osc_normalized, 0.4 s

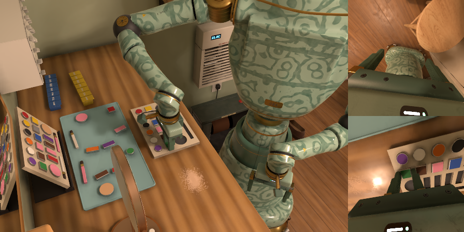R 371 -298 824, 0 0 -100, -71 -71 0, 28. L 346 59 686, 0 0 -100, 0 -100 0, 110. Base. Camera 1029 -32 1651, -67 -25 -70, -36 93 1

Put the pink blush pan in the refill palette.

[-0.006, -0.140, 0.114, 0.000, 0.000, 0.000, 0.48, 0.000, 0.000, 0.000, 0.000, 0.000, 0.000, -1.00, 0.000, 0.000, 0.000]
